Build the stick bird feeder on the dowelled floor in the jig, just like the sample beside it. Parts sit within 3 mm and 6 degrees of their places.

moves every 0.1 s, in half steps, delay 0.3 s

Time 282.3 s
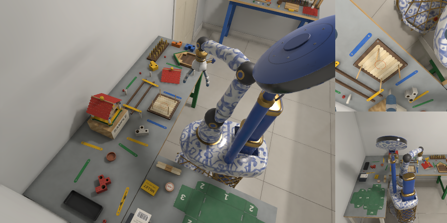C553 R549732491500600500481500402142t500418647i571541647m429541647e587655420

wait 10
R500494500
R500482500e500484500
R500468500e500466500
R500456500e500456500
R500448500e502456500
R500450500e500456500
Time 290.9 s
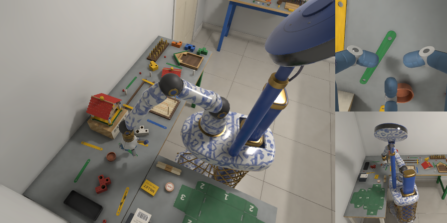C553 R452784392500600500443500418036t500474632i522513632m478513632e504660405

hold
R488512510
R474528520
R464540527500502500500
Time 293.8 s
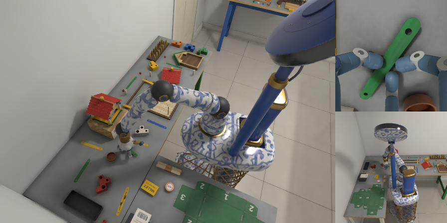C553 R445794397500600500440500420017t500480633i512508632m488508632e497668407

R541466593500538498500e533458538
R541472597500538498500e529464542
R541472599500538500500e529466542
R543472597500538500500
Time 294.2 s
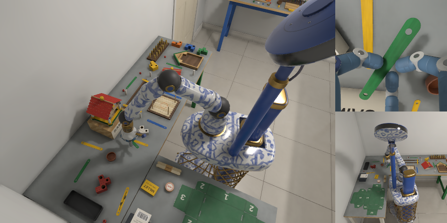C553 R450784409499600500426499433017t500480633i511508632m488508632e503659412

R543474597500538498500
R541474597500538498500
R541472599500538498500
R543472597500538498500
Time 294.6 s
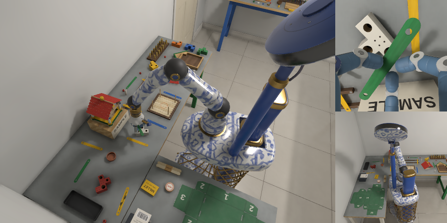C553 R460778430499600499410499457017t500480633i511508632m488508632e510651421

R543472597502538500500
R541474597502538500500
R543474597500538498500
R541472599500538498500
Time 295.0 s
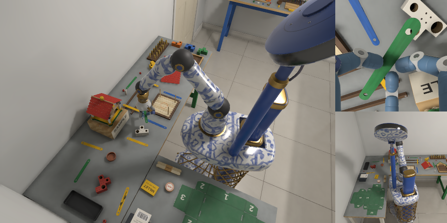C553 R469772451499600499401499484017t500480633i511508632m488508632e517646430

R541474597500536500500
R541488595502536500500
R539506587502536498500
R525528560500530498500
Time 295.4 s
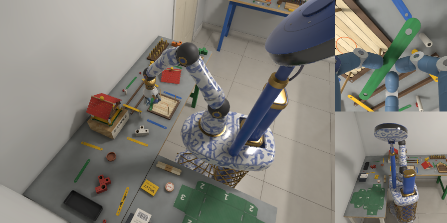C553 R479766471499600499401499512017t500480633i511508632m488508632e522644437

R512542528500522500500
R504532508502512500500
hold
hold
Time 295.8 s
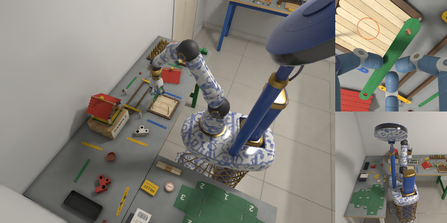C553 R487768489500600499408500539017t500480633i511508632m488508632e521648446

hold
hold
R490502502
R480506506
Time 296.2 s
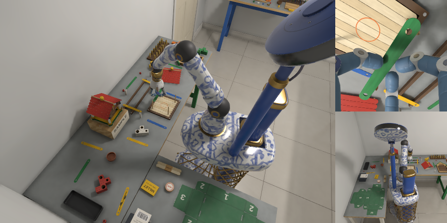C553 R487771490500600500409500542017t500480633i511508632m488508632e521648446

R480508508
R486506506
R494506502500500502500
R498510500
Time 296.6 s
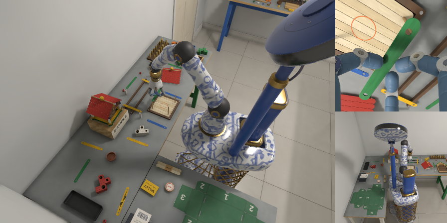C553 R484772491500600500409500542017t500480633i511508632m488508632e519649446

R500514500
R500516500
R500522500
R500530500
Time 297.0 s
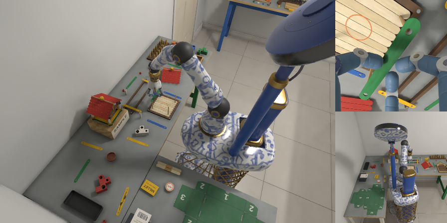C553 R483774491499600500409499542017t500480633i511508632m488508632e518651448

R500540500e480524508
R500544500
R500548500
R500548500
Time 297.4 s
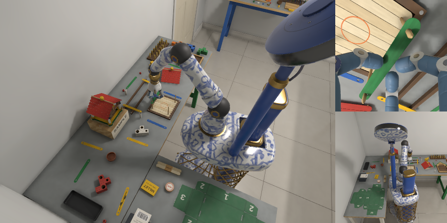C553 R483781491499600500409499542017t500480633i511508632m488508632e515655450

R500546500
R500540500
R500532500
R500524500
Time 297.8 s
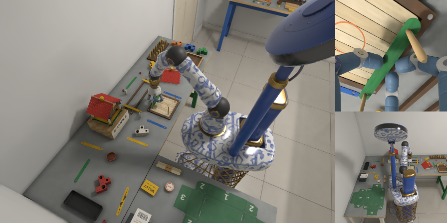C553 R483791491499600500409499542017t500480633i511508632m488508632e511661453

R502512500500502500500
hold
R500500500
hold
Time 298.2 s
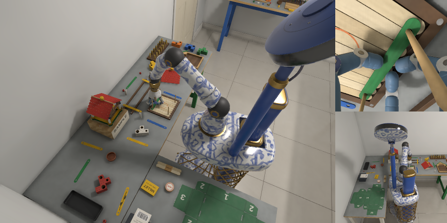C553 R483796491499600500409499542017t500480633i511509632m488509632e509665455

Rt500503499i499498499m501498499
Rt500501500i500499500m500499500
R500498500t500499500i501500500m499500500
Rt500498500i501501500m499501500
R500492500t500497500i502501500m498501500
R500470500t500494499i508504500m493504500
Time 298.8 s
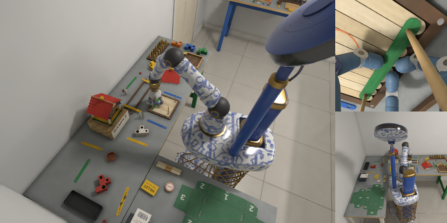C553 R483796491499600500409499542017t500480633i511509632m488509632e509665455

R500444500i510504501m491504501
R502420500t500497500
R500408500500498500500
R500420500500496500500
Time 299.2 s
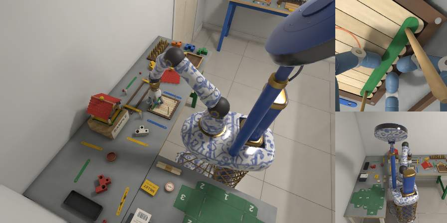C553 R483793491499600500409499542023t500476633i514510632m486510632e510663454

R500442500500490500500t500501500i501500500m499500500
R500458500500472498500m499500500
R500464500500454498500
R500460500500438500500
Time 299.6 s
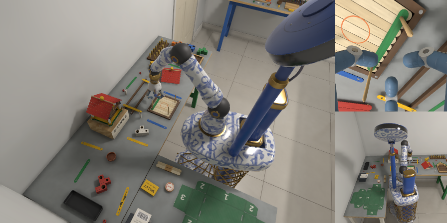C553 R483775491499600500409499540036t500473633i522513633m478513633e518651447

R500456500500428500500
R500454500500424500500
R500454502500424500500
R500454502500424500500
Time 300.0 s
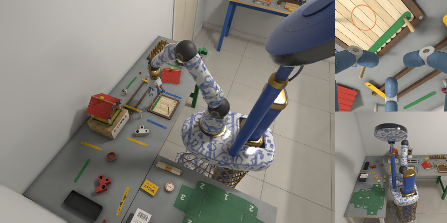C553 R483766491499600500400499504036t500474633i522513633m478513633e524647447

R500452500500424500500
R500452498500424500500
R500454500500424500500
R500454500500426500500
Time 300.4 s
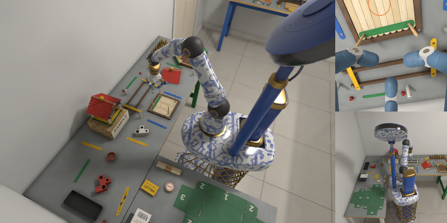C553 R483757491499600500410499456036t500474633i522513633m478513633e529643447

R500454500500426500500
R500454500502424500500
R500454500500424500500
R500454500500426500500
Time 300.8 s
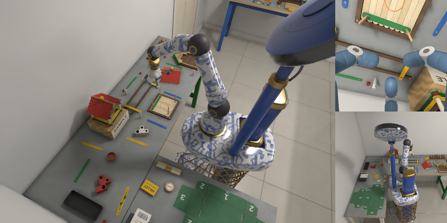C553 R483747491500600499447499415036t500474633i522513633m478513633e535640447

R500458500500430500500
R500464500500440500500
R500472500500454500500
R500484500500476500500
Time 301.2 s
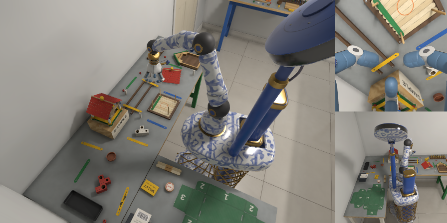C553 R483736491500600500506500400036t500474633i522513633m478513633e541637446

R498496500500492500500
R500500500
R500500500
hold
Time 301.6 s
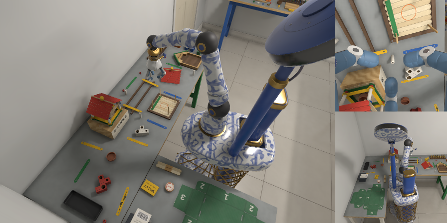C553 R483732491500600500533500406036t500474633i522513633m478513633e543637446

B501499505
B503497515
B506495526
B508494537
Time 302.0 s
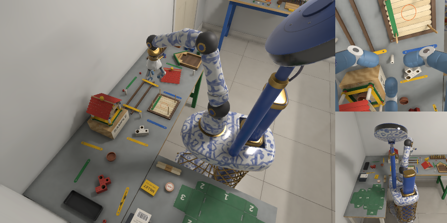C553 R483732491500600500534500406036t500474633i522513633m478513633e542637446

B510492546
B512491555
B514489563
B515488569
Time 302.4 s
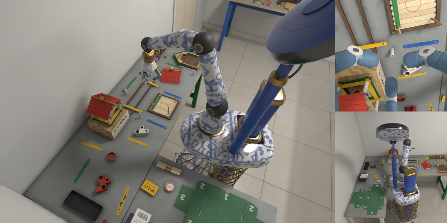C553 R475732485500600500542500409036t500474633i522513633m478513633e539637445

B516487575
B517487578
B518487580
B519486581
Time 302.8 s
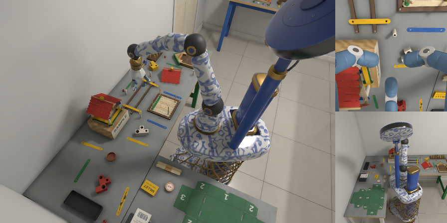C553 R458732469500600500558500419036t500474633i522513633m478513633e529637442

B518486581
B517487579
B517488575
B516488570
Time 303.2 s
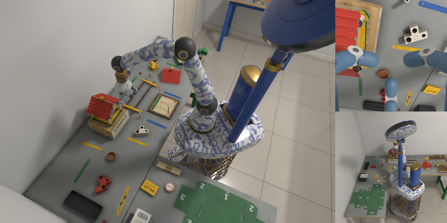C553 R441732441500600500578500437036t500474633i522513633m478513633e515637433

B514489563
B512491555
B510492547
B508493538
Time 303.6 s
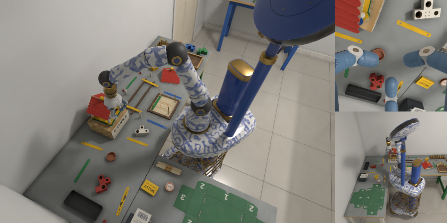C553 R433732417500600500589500455036t500474633i522513633m478513633e507637425

B506495527
B503497516
hold
hold
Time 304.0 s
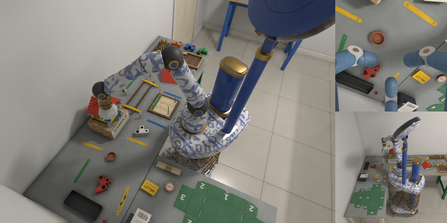C553 R431732404500600500594500465036t500474633i522513633m478513633e504637420

hold
hold
R484520490
R466542480
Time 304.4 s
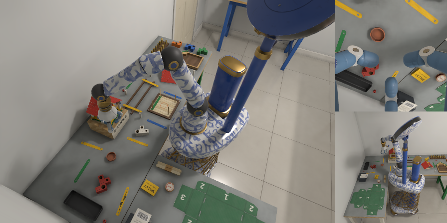C553 R431732402500600500594500466036t500474633i522513633m478513633e504637419

R448564471
R437576465
R435582461
R433582461500502502500
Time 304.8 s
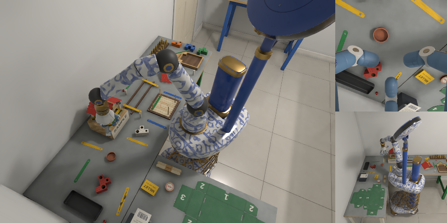C553 R424740398501600500594499466036t500474633i522513633m478513633e495642417

R433582463
R433582461
R433584461
R433584463
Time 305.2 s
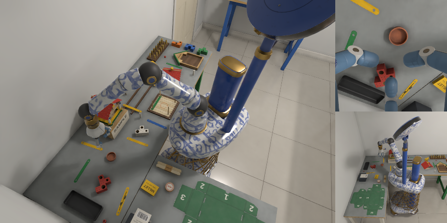C553 R412755391501600500594499466036t500474633i522513633m478513633e482652413

R433582463498502502500
R435578463
R446566469
R460548477
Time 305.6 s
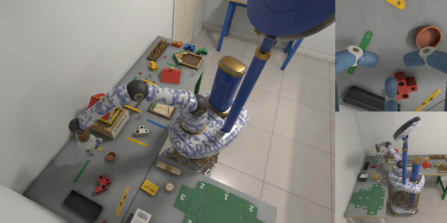C553 R398773383501600501594499466036t500474633i522513633m478513633e468672407

R478526488
hold
R498500500
hold
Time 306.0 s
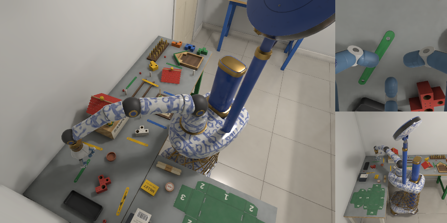C553 R388785377501600500594499465036t500474633i522513633m478513633e460696401

R498504500
R498524500
R498548500
R498558500500502500500
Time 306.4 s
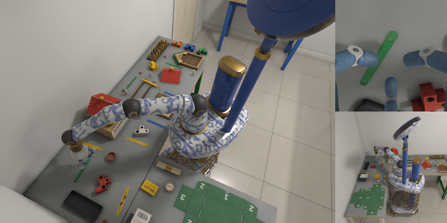C553 R387786377500600500594500465036t500474633i522513633m478513633e460697401

R500554500
R500540500
R500524500500500502500
R500510500
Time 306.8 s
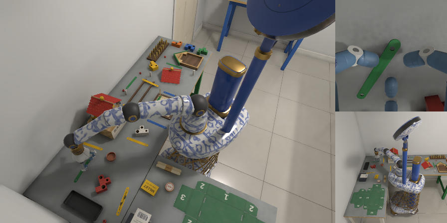C553 R387795377501600500593499464036t500474633i522513633m478513633e459703401

hold
hold
Rt500505500i496498500m504498500
hold
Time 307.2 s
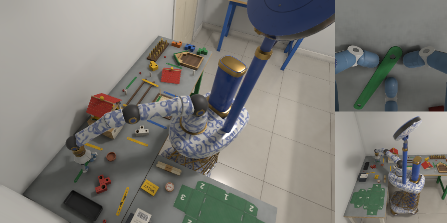C553 R387799377500600500593500464035t500475632i522513632m478513632e459707401

R500504500m504498500
Rt500503500i496498500m504498500
Ri497498501m504498501
Rt500503501i497498501m504498501
Rt500500501i497498501m504497501
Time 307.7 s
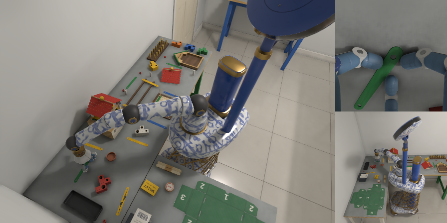C553 R387799377500600500593500464025t500480632i518511632m482511632e459707401

Rt500498500i501500500m504497500
Rm504496500
Rt500503499i498498499m501498499
Ri496498498m501499498
